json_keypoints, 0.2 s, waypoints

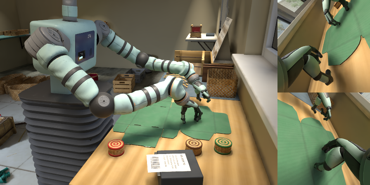R 588 -31 815, 1 1 -100, 81 58 2, 48, tips 12 10 104, 18 70 105, 3 71 105. L 652 162 825, 33 -1 -94, -60 77 -22, 30, tips 13 -10 91, 13 -69 91, 5 -36 63. Base. Camera 597 -934 1279, -24 90 -35, 97 25 -2
{"right": {"points": [586.8, -31.8, 934.9, 560.9, -50.2, 814.3, 615.8, -11.0, 815.5], "thumb": [12.3, 10.4, 104.0], "index": [17.7, 70.3, 105.3], "middle": [3.2, 70.7, 105.3]}, "left": {"points": [612.4, 163.1, 938.4, 637.5, 180.8, 819.8, 667.4, 142.2, 830.9], "thumb": [13.1, -9.8, 90.9], "index": [13.0, -68.6, 91.2], "middle": [5.2, -36.5, 62.7]}, "base": [0.0, 0.0, 0.000]}

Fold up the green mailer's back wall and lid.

{"right": {"points": [584.4, -34.4, 926.3, 555.4, -55.1, 805.4, 618.3, -10.3, 807.2], "thumb": [14.3, 0.5, 104.0], "index": [17.7, 70.6, 105.3], "middle": [3.2, 70.8, 105.3]}, "left": {"points": [616.4, 159.7, 931.1, 638.3, 182.9, 812.7, 669.1, 143.7, 821.5], "thumb": [13.6, -10.0, 90.9], "middle": [5.2, -36.4, 62.1]}, "base": [-0.1, -0.1, 0.000]}
